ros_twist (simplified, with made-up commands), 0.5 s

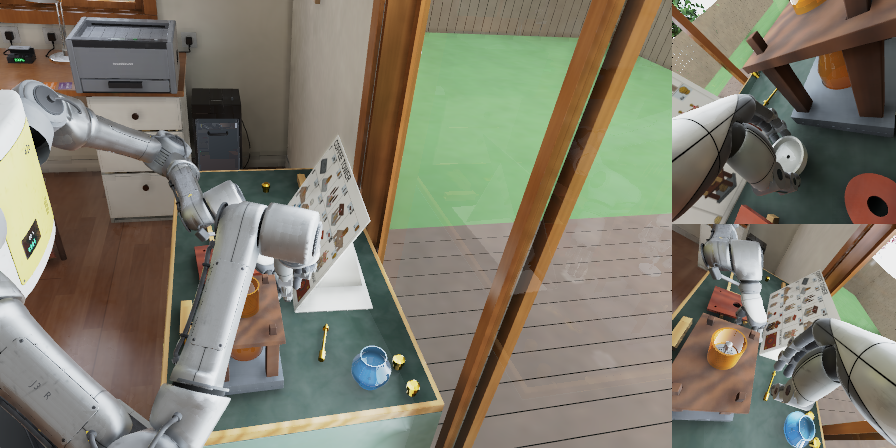R 566 -153 246, -1 2 -100, 34 94 1, 18, tips 16 33 134, 26 67 135, 7 68 136, -11 44 71. L 533 67 37, 0 0 -100, -73 69 0, 50, tips 13 -16 134, 26 -82 135, 6 -83 135, -11 -44 66. Base. Camera 452 -827 866, 22 79 -57, 97 -21 9

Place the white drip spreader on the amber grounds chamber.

right_twist: {linear: {x: 0.102, y: -0.081, z: -0.024}, angular: {x: -0.03, y: 0.00, z: -0.74}}
right_gripper: {position: 0.019}
right_thumb: {thumb_x: 0.000, thumb_y: 0.000, thumb_z: 0.000}
right_index: {index_x: 0.000, index_y: 0.000, index_z: 0.000}
right_middle: {middle_x: 0.000, middle_y: 0.000, middle_z: 0.000}
right_ring: {ring_x: 0.000, ring_y: 0.000, ring_z: 0.000}
left_twist: {linear: {x: 0.050, y: 0.035, z: 0.217}, angular: {x: 0.01, y: 0.00, z: -0.68}}
left_gripper: {position: 0.035}
left_thumb: {thumb_x: 0.000, thumb_y: 0.000, thumb_z: 0.000}
left_index: {index_x: 0.000, index_y: 0.000, index_z: 0.000}
left_middle: {middle_x: 0.000, middle_y: 0.000, middle_z: 0.000}
left_ring: {ring_x: 0.000, ring_y: -0.003, ring_z: -0.009}
cmd_vel: {linear: {x: 0.000, y: 0.000}, angular: {z: 0.000}}
